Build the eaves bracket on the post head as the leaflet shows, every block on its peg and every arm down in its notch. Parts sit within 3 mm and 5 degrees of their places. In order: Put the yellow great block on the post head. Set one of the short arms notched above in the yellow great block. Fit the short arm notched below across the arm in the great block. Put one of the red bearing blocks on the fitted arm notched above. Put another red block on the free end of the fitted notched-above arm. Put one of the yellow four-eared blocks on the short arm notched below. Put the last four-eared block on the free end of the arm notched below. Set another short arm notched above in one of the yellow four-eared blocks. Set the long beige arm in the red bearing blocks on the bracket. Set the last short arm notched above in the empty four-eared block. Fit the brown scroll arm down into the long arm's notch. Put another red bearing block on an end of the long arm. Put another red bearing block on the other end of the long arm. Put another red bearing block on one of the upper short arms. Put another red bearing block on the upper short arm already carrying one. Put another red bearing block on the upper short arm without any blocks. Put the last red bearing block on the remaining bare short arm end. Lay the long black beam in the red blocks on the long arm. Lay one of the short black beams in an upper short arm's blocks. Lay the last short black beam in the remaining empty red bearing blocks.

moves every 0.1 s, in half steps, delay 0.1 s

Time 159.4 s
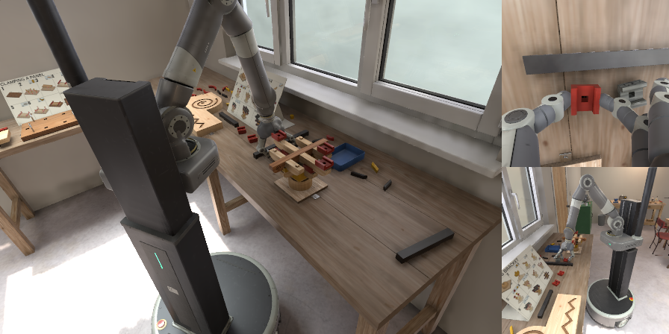C536 R508678526510598515588485544036t500469675i530603673m500528677r470599674e475519491

R508438498r500496501
R522420499
R533412499500498500500
R547412496
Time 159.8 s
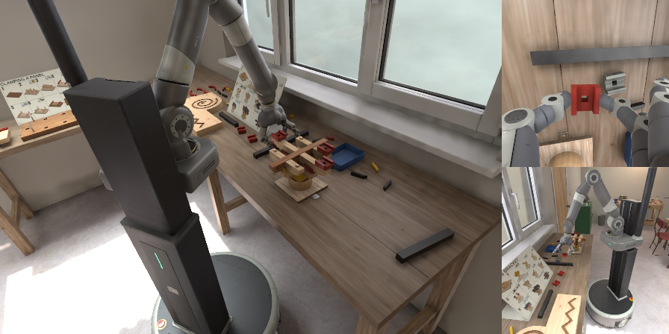C536 R512663526510598516588484544036t500469675i530603674m500528677r470594676e465511486

R557416490499498502500
R563422482499496502500
R565426474497496501500
R563434458497496501500
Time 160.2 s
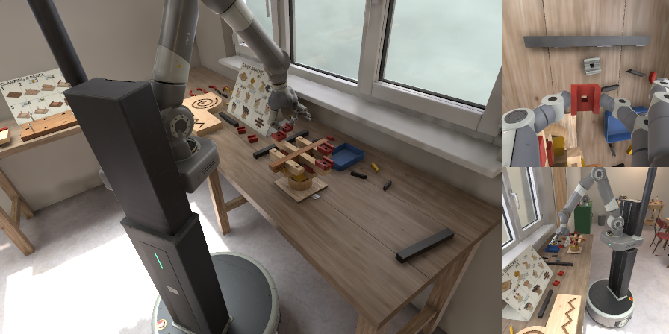C536 R524645523509598516587485547036t500469675i530603674m500528677r470594676e459505478

R556442443499496502500
R541454424499496502500
R527470413500496500500
R508494414500496500500
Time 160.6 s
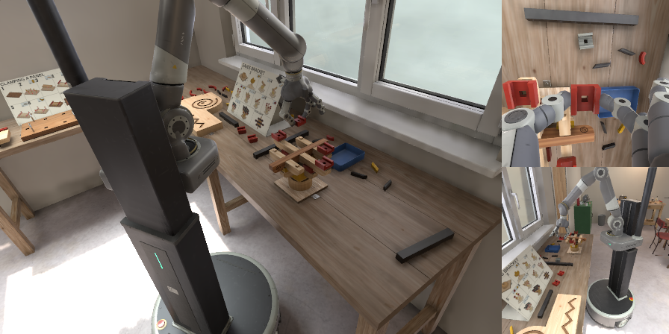C536 R535633509508599515586485550036t500469675i530603674m500528677r470594676e458503470

R497512423
R496524449499498502500
R498526476
R500518493
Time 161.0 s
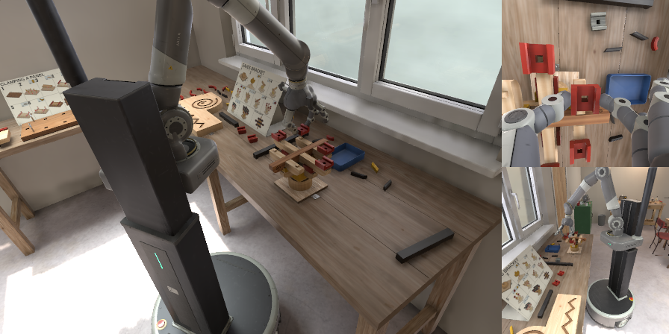C536 R534636495507599516585486551036t500469675i530603674m500528677r470594676e458502465

hold
R498500499
hold
hold
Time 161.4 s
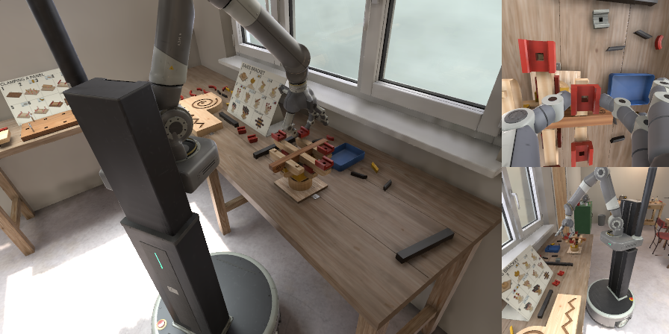C536 R534637494507599515585486551036t500469675i530603674m500528677r470594676e459502465

R500500500498500499500
R497500501
R497502501
R498504499497498501500
R501508498
